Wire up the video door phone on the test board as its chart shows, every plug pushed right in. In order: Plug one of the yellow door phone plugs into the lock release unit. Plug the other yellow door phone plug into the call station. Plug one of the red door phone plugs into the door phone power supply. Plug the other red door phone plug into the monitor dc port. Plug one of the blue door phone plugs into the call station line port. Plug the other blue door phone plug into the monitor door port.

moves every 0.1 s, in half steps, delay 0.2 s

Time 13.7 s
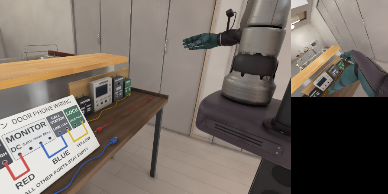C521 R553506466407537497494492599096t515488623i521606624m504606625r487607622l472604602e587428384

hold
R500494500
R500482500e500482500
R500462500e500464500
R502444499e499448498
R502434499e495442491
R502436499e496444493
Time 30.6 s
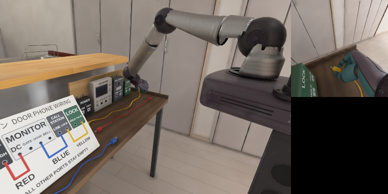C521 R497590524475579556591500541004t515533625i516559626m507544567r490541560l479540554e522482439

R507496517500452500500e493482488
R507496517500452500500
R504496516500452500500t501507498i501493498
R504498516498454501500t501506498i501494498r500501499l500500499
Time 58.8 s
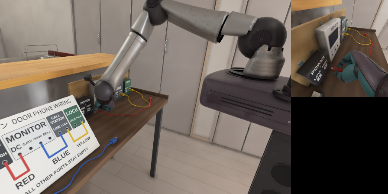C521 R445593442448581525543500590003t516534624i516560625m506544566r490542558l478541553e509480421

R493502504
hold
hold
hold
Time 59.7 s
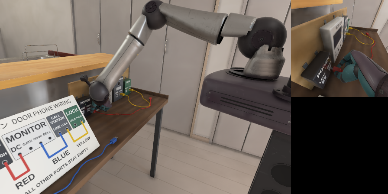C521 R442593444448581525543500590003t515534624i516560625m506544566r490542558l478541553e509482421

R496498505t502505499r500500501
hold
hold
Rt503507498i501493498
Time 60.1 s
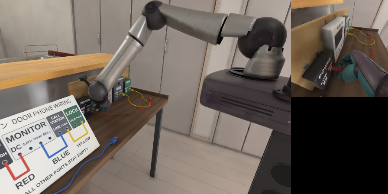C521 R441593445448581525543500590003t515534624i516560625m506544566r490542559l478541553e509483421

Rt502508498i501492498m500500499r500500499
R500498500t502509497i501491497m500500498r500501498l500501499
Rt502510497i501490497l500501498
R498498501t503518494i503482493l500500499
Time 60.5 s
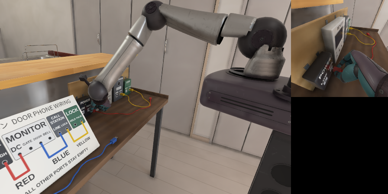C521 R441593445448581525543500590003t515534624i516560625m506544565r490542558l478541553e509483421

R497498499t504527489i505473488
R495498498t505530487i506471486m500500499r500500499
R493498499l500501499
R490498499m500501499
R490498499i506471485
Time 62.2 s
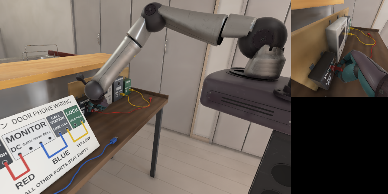C521 R438593445448582525544500590001t514537624i515560625m506545563r490543556l478542551e508485420

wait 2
R495498498
R500498500
R504498500
R506498499
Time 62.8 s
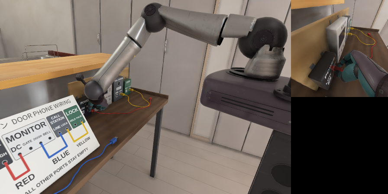C521 R438593445448582525544500590000t515537624i515561625m506545563r490543556l478542551e508484420

R506498499
hold
hold
Rt506520492i505475489
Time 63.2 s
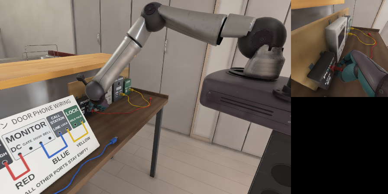C521 R439593445448581525543500590001t516537624i516560625m506545563r490543556l478542551e508484421

Rt505511496i503483494m500501499r500500499l500500499
Rt505512496
Rt502507498i501491497m501500500l501500500
Rt500501500i499500500m500499501r500500501l500500501
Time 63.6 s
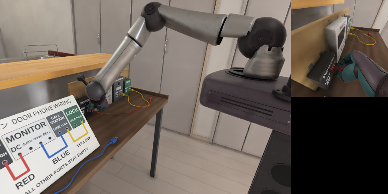C521 R439594445447581525543500590003t517535624i516560625m506546562r490543555l478542550e508484421

Rt499499500i499502500
Rt500497500i500504500
Rt500493500i500506500m500500502r500499502l501499502
Rt499493500i500506500m500497504r500498503l501499503
Rt499496500i500502500m500499507r500497504l501498505
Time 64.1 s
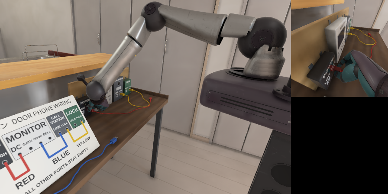C521 R439593445447581525543500590006t516533624i515564626m506545563r490543556l477542551e508484421

Ri500499500m500500504r500497504l500499503
R504490500m500500503r500498504l500500503
R508476498m500500502r500500502l500500502
R517460502500504500500m500500502r500500502
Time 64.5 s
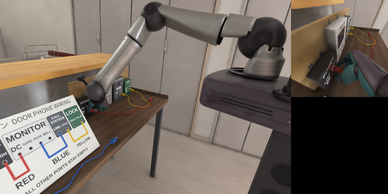C521 R439593445447581525543500590013t515528624i515567626m506543569r490540561l478540556e508483421

R532446512500508500500m500500502r500500502l500500501
R552450533500516500500m500500502l501500501
R575466557500524500500m500500502r500501502l501499502
R590486576500532500500m500500502l501500501
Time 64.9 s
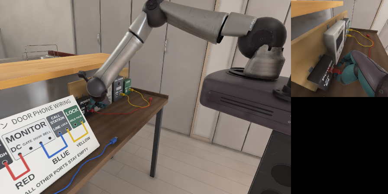C521 R442587445448581526545500589012t515528624i515567626m507543571r490539564l478540558e511476423

R600498586500538500500m500501502l500499501
R603498591500540500500
R605500590500540500500
R606500592500540500500
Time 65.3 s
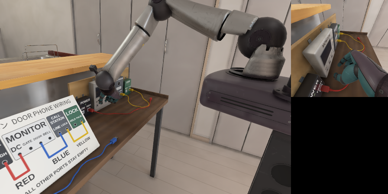C521 R456585458453581535560500580012t515528624i515567626m507543574r490540566l479539559e516473429

R606500592502540499500
R604498593502540499500
R604498593503540501500
R604498593501540502500
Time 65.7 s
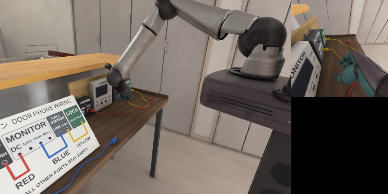C521 R474585473463581545577500564013t515528624i515566626m507544574r490540566l478539560e523472437

R604500593500540500500
R604500593500540500500
R604502593500540500500
R602502592500540500500
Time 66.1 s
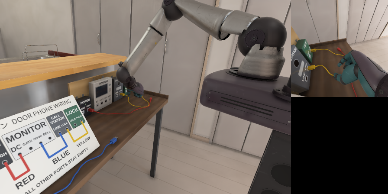C521 R494585491475581553590500543013t515528624i515566626m507544574r490540566l478539560e531472444

R599504587500538500500
R585510579500534500500
R569520567500526500500
R547526552502518499500
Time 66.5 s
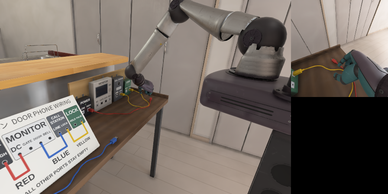C521 R508586504486581557597500524013t515528624i515566626m507544574r490540566l478539560e538474450

R529530536
R514524522
R506514510
hold
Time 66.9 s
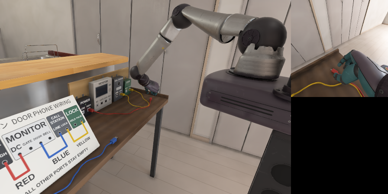C521 R517590513492581559599500514013t515528624i515566626m507544574r490540566l478539560e540480453

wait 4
R499500498
hold
hold
hold
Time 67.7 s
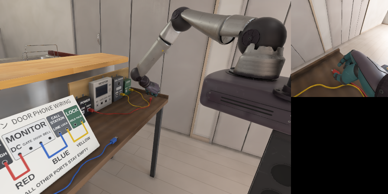C521 R516591513492581559599500514013t515528624i515566626m507544574r490540566l478539560e540481453

R501508502498504501500t500498500i500502500
R503520505499506503500
R502532508499508503500
R502538508501508502500
R500538504
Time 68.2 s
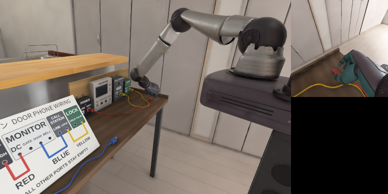C521 R516593514493581558599500512015t515526624i516568626m507544574r490540566l478539560e540484453

R501532502
R500522500
R502514499
hold
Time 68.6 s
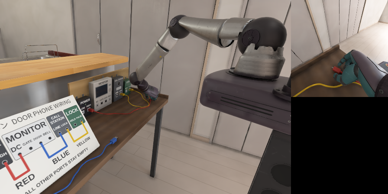C521 R516599515494581559600500509015t515526624i515568626m507544574r490540566l478539560e539490453

R502502499
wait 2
Rt500505500i500494500
hold
Rt500505500i500494500
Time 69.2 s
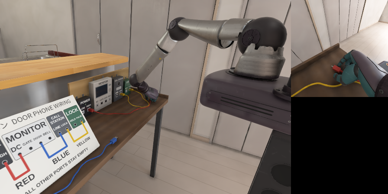C521 R516601515494581559600501509014t515526624i516568626m507544574r490540566l478539560e539491453

Rt499504500i500493500
Rt499504500i500493500
Rt500504500i501492499
Rt500502499i500495498
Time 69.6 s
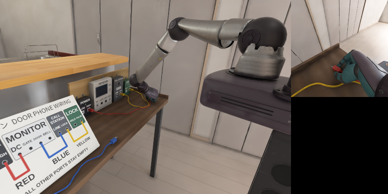C521 R516601515494581559600500509006t515532624i516561626m507544574r490540566l478539560e539491453

Rt500506498i501492497m500500499r500500499l501500499
Rt501511497i502488496m500500497r500500497l501500497
Rt500509497i501491497
R502494499t501510497i502491497m500500497r500500497l501500497
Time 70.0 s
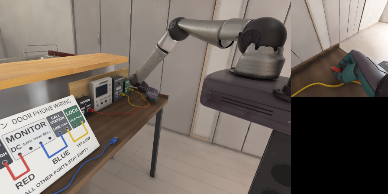C521 R516601515494581559600501509004t515532624i516559626m507544574r490540565l479539559e539491453

R502482499t500508498i501492498m500500497r500500497l501500497
R498464497t500505499i501495499m500500497r500500497
R495444491500496500500m500500497l500501498
R479438475500488500500i501494498m500500497r499501499
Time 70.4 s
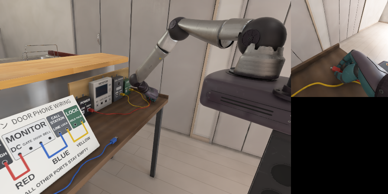C521 R516599515494581559600501509004t515533624i516559626m507544569r491540561l480539555e539489453

R461442451500476500500
R440454428500466500500
R425466411500458500500
R417478404500454500500e467460466
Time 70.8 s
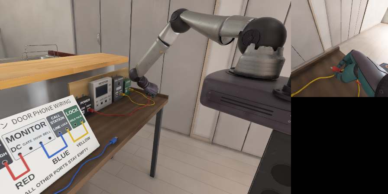C521 R512590510489581558599501517004t515532624i516558626m507544567r490540560l479540554e538479451

R414486399500452500500
R414490399500452500500
R411492398500452500500
R412496400500452500500
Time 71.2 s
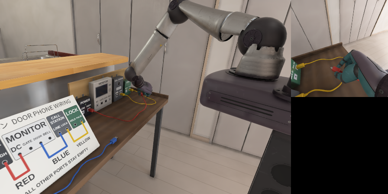C521 R496587492473581553589500545004t515532624i516558626m507544566r490540560l479540554e532472445

R412500400500452500500
R412502400500452500500
R412504400500452500500
R412508400501452502500t502506498i501495498r500501500
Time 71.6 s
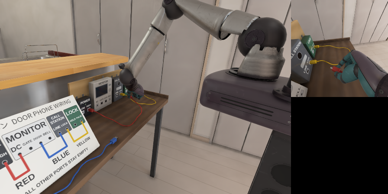C521 R482586478462581545576500565004t515532624i516558626m507544566r490540560l479540554e525470438

R413512402501452502500
R412518416500456500500
R411522439500464500500
R417524470500476500500
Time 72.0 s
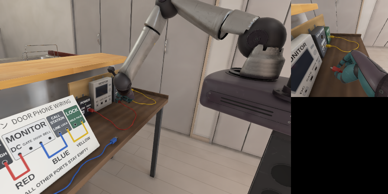C521 R465588459450581531553500585004t515533624i516559626m507544566r490541560l479540554e518472431

R431522495
R450518509t501506499i500493498r500501499l500501500
R468512513t501505499i500494499
R484506509
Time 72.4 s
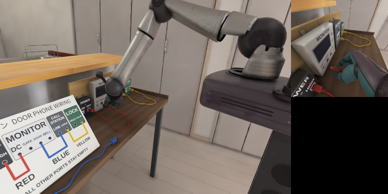C521 R452592456447581526544500590004t515533624i516559626m507544566r490541560l479540554e514478428

hold
Ri501494498
hold
hold
